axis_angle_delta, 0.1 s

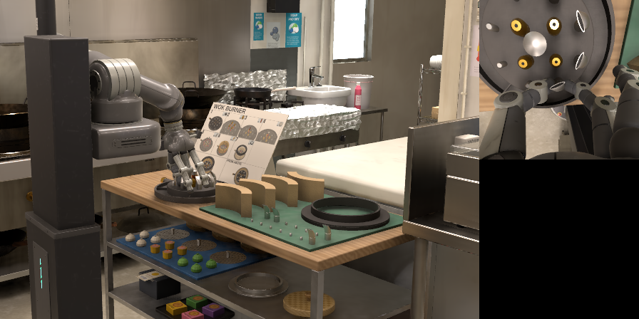R 412 248 64, 15 -5 -99, 1 -100 6, 11, tips 0 -18 175, 30 95 176, 0 16 177, -30 95 177. Camera -743 -1751 632, 56 80 -21, 82 -57 1

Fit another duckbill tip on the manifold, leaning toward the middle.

position: 0.0 0.0 -0.2; rotation: 0.71 0.20 0.68 0.2; gripper: 0.0; thumb: 0.0 0.9 -0.4; index: 0.0 0.0 0.0; middle: 0.0 -1.6 -0.7
